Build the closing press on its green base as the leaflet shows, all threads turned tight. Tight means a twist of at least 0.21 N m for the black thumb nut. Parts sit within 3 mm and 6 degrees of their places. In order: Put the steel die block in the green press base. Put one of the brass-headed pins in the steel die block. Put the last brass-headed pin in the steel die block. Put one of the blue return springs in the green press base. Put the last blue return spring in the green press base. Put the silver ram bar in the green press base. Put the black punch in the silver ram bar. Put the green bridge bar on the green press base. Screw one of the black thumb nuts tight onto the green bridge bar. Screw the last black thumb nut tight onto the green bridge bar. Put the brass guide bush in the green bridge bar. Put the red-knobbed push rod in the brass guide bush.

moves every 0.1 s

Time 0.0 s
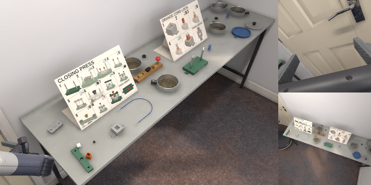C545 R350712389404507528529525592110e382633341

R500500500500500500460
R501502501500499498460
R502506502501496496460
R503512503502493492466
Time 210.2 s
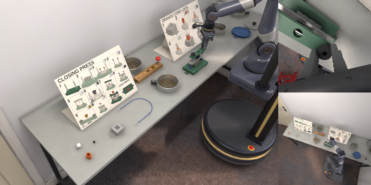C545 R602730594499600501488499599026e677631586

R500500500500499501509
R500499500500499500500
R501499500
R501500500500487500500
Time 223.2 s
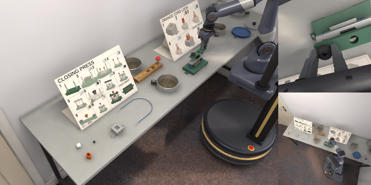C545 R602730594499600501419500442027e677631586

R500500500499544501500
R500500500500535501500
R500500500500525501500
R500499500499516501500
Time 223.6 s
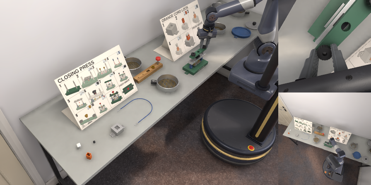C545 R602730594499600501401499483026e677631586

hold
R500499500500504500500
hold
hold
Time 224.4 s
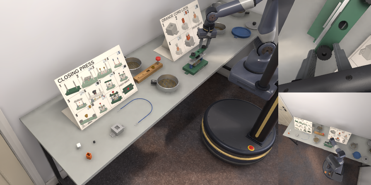C545 R601730594498600501401498488035e677630586

R501498501
R501490501
R499480499
R487474494500501500500
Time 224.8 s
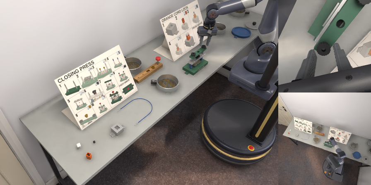C545 R601724593498600501401498489035e679630586

R473474490500502501503
R461486489499506503500
R454498488499511505500
R450507488499513506500
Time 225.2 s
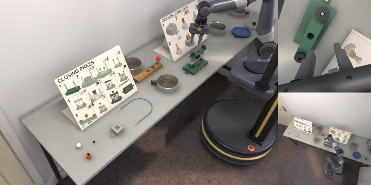C545 R583720588493600501400493500038e669633585

R450510489498514507500
R450512489497515507500
R452513489495515507500
R453514489493516506500
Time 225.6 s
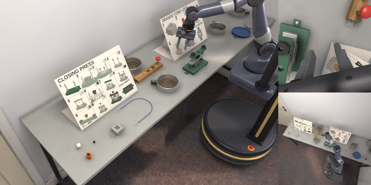C545 R561725583484599498404485523038e653639584

R454514489492516506500
R456514489491515506500
R458513489489514505500
R461513490488513504500
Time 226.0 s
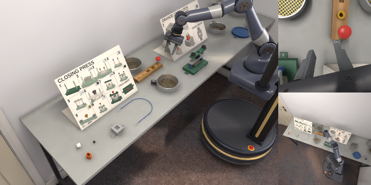C545 R541731579477597488413484546038e638649585

R462514490488513503500
R463514490487513502500
R464515490487513502500
R466520491488512502500
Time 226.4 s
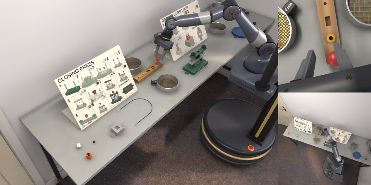C545 R525738574471593476424493564038e626661586

R470524492489510502500
R481524496492506501500
R492519499496503501500
R498511500
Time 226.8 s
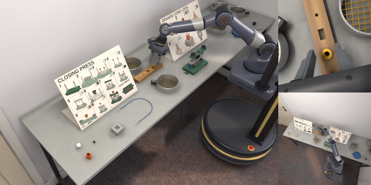C545 R518748573468590470429499571038e618671587

R501505500
R501501500
hold
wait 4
R502498499
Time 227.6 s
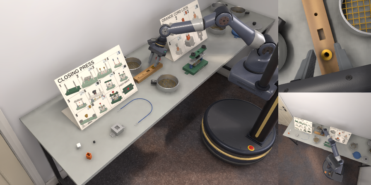C545 R517749573468590470429498571038e618672587

hold
hold
hold
R503504502
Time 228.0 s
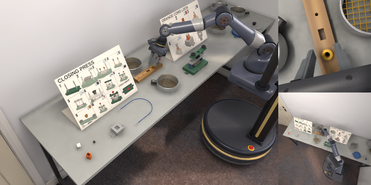C545 R518749573468590470429498571038e618672587

R504510503
R503513503
R501512501
R501507500
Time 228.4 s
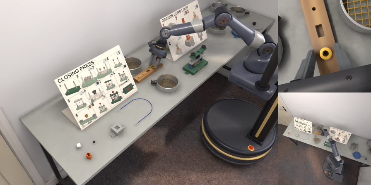C545 R518754574468590470429498571038e618673588

hold
hold
hold
R501499500500500500492
hold
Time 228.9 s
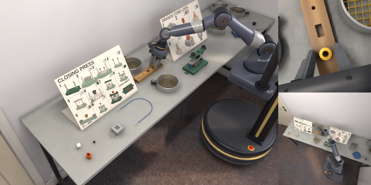C545 R518755573468590470429498571033e617673588

R501499501500500500492
hold
R501499500500500500492
hold
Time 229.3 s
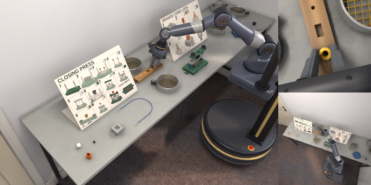C545 R518755574468590470429498571023e617673588

hold
hold
R502494500500500500492
R502485500
R506474497
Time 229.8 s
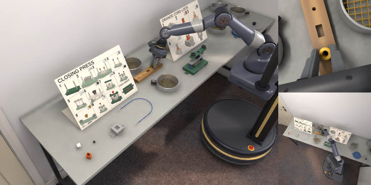C545 R518752574468590470429498571023e618672588

R513466492502500499500
R524465492504501498500
R535469496506501497500
R542472501507502496500
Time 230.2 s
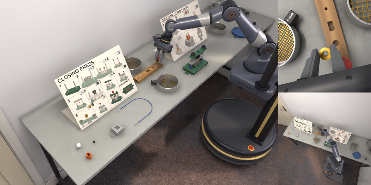C545 R528738571470592475430496571023e627660585

R545474503508502495500
R546476504508502496500
R546477505508502496500
R547478506506503497500
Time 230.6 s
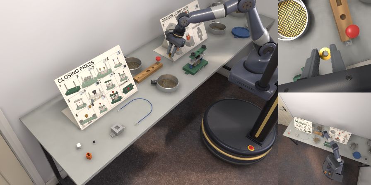C545 R547728572475596487432492573023e643645582

R547479507505503498500
R547481508503504499500
R547484509500505501500
R546488512496506503500
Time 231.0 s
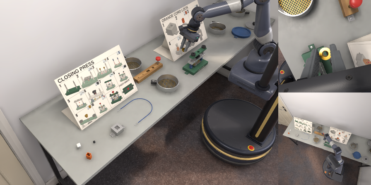C545 R567720575474596492437489577023e662635583

R544492514492508505500
R541499514489508506500
R539507514488508507500
R531512511491506505500
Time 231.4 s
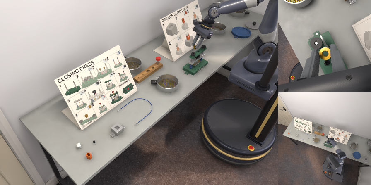C545 R585720581464591482447496585023e683629585

R519514507495503503500
R509512504
R504507502
R502503501
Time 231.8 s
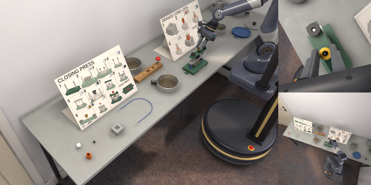C545 R590724583461589479449498586023e686629586

hold
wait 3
R500500500
hold
R500500501
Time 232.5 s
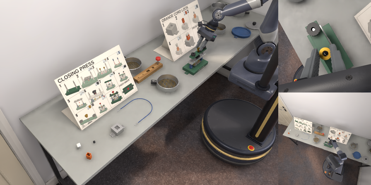C545 R590725583461590479449498586023e686629586

hold
hold
hold
R501502501499500500500
R501504501
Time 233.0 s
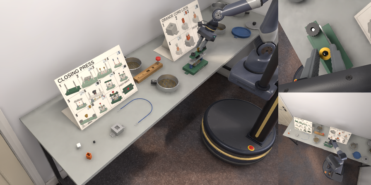C545 R590725583461589478449499586023e685629586

R500505501
R500504501
R501504500
R501505500
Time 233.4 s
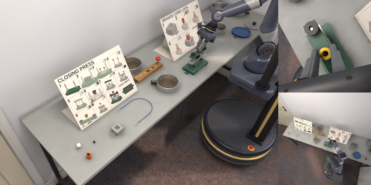C545 R590728583461589478449499586023e684629586

R500506500
R500505501
R501503500
R501501500
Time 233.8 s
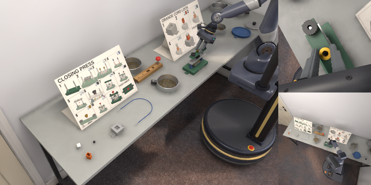C545 R590730583461589478449499586023e683629586

hold
R501501500499500499500
hold
hold
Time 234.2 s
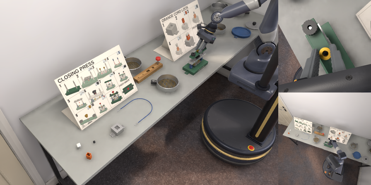C545 R590730583461589478449499586023e683629586

R501501500500500500510
R501498500500500500508
R500490500
R497481500500500500515
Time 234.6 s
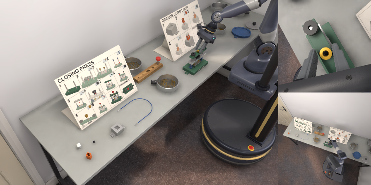C545 R590728583461589478449499586031e684629586

R483478500
R468481500
R458491500
R453500500
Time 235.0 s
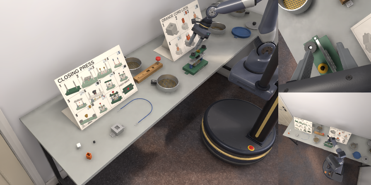C545 R578721583461590478449499586048e676631587

R450506500
R451507500500501500500
R452507500
R452507500
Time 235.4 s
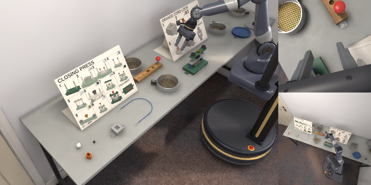C545 R556724583462590478450500587048e656638588

R451508500
R451509500
R455513500
R462517500
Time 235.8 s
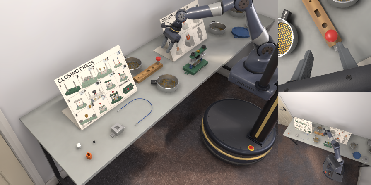C545 R535729583462590478450500586048e638650589

R475518500
R488516500
R497509500
R501505500
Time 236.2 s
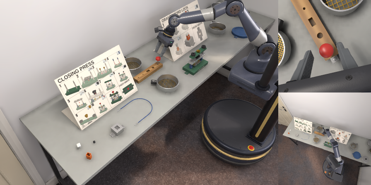C545 R527736583462590478450500586048e630656589

hold
hold
hold
hold
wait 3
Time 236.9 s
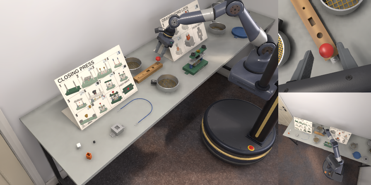C545 R527736583462590478450500587048e630656589

R501504500
R501511500
R501515500
R501515500
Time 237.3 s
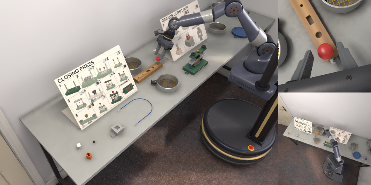C545 R527741583462590478450500587048e629657589

R501515500
R501513500
R501507500
hold
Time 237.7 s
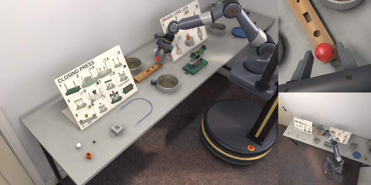C545 R527746583462590478450500587048e628659590

hold
hold
R501499500500500500493
hold
hold
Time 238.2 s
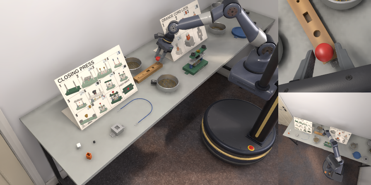C545 R527746583462590478450500587041e628659590

R501499500500500500493
hold
R501499500500500500493
hold
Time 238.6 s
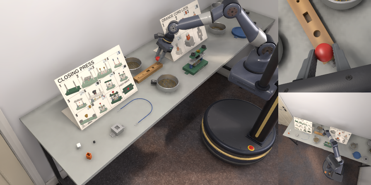C545 R527746583462590478450500587032e628659590

hold
R502493500
R502483500500500500493
R503471500500500500504
